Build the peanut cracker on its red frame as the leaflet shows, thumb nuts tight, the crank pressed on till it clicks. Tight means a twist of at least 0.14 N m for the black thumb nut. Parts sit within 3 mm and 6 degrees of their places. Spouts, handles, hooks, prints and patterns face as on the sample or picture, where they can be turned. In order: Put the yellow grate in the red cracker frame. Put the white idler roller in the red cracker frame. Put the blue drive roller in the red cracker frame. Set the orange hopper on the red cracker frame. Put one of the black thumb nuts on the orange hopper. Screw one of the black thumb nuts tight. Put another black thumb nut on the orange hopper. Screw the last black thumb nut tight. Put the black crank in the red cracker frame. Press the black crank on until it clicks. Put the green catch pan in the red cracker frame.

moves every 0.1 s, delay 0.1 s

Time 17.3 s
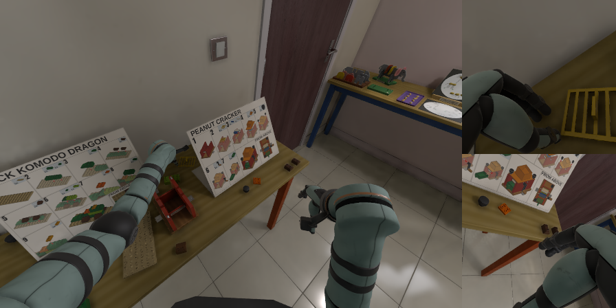C545 R550612308500600497503503600081t513490603i518589604m503590605e557627246 L435651390520596517565500424024t513479605i518444606m503442605e434602291 E502540

L512497506501501499500t500502500
L512498506501501499500
L512498506502501499500
L511499506501501499500
L510501506501502498500
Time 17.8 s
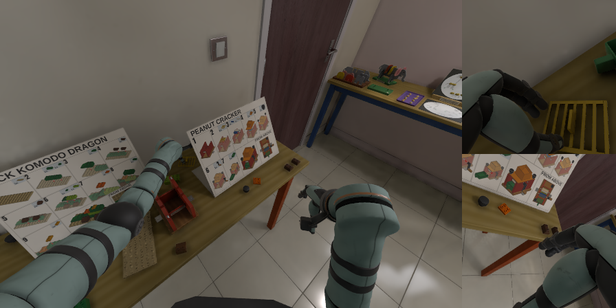C545 R550612308500600497503503600081t513490603i518589604m503590605e557627246 L441651394522596518564500423033t512483605i518438605m503438605e437598294 E502540

L509503504
L506506502
L502508500
L500505498
hold
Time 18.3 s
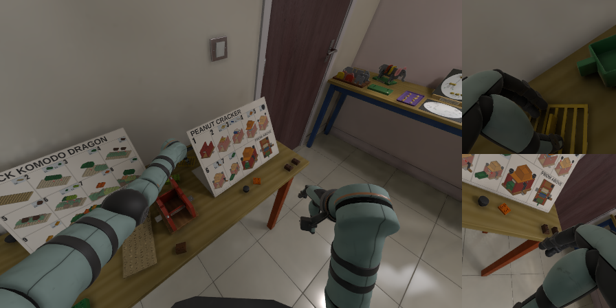C545 R550612308500600497503503600081t513490603i518589604m503590605e557627246 L445655397524595519562500422033t512483605i518438605m503438605e441591299 E502540

hold
Lt500496500i500503500m500503500
Lt500494500i500505500m500505500
Lt500494500i500505500
Lt500494500i500505500m500505500
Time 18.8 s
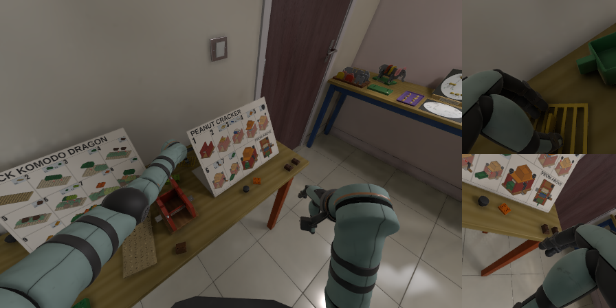C545 R550612308500600497503503600081t513490603i518589604m503590605e557627246 L445655397524595519562500422028t513480605i518440605m504440605e441591299 E502540

Lt500500499i500505500m500505500
Li500505500m500505500
Lt500502500i500506500m500505500
Li500506500m500505500
Lt500501500i500506500m500505500
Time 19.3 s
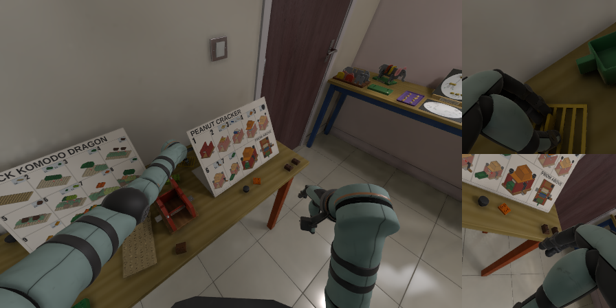C545 R550612308500600497503503600081t513490603i518589604m503590605e557627246 L445655397524595519562500422018t513478604i518448606m504448605e441591299 E502540

Li500506500m500505500
Li500506500m500505500
Li500505499m500505500
Lt500498500i500503499m500501500
Lt501492499i499504498m500501499
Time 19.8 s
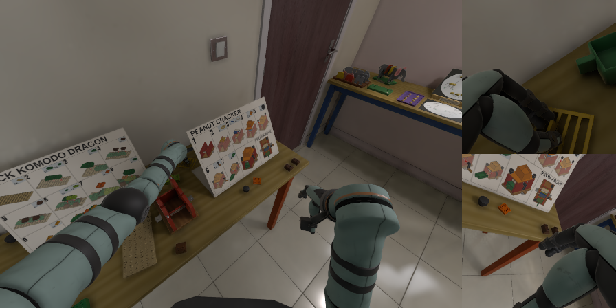C545 R550612308500600497503503600081t513490603i518589604m503590605e557627246 L445655397524595519562500422011t513480604i518457605m504456605e441591299 E502540

Lt501491498i499504498
hold
Lt500493498i500504498m500502499
Lt500492498i500505498
Lt500491498
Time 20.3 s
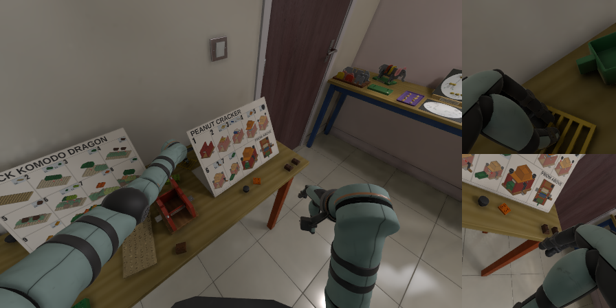C545 R550612308500600497503503600081t513490603i518589604m503590605e557627246 L445655397524595519562500422006t513475604i517459604m503455605e441591299 E502540

Lt500492498i499506498m500503499
hold
Li499507498
Lm500503499
Lt501492498i500507497
